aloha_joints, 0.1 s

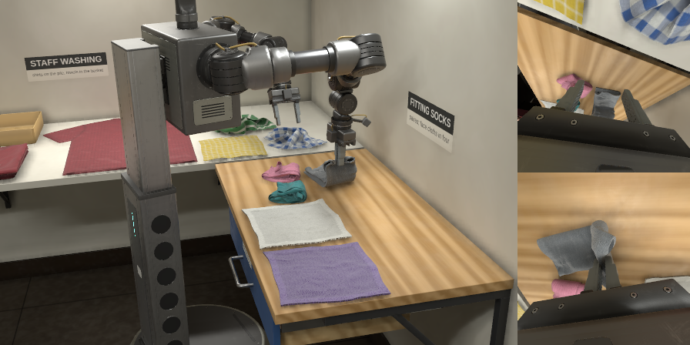R joints 95 17 -119 100 -58 1 -6, 503 -129 889, 0 7 -100, -5 -100 -7, 8. L joints 89 44 -102 106 -58 11 54, 493 205 943, -6 -42 -91, 99 -14 0, 69. Torso joints 781. Base. Camera -553 -1725 1608, 40 84 -37, 90 -44 -3
[1.556, 0.773, -1.782, 1.842, -1.009, 0.193, 0.949, 0.62, 1.658, 0.300, -2.080, 1.739, -1.014, 0.015, -0.100, 0.07, 0.781, 0.000, 0.000, 0.000]

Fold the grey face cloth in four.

[1.556, 0.773, -1.782, 1.842, -1.009, 0.193, 0.949, 0.62, 1.667, 0.226, -2.068, 1.704, -1.055, 0.035, -0.056, 0.05, 0.781, 0.000, 0.000, 0.000]
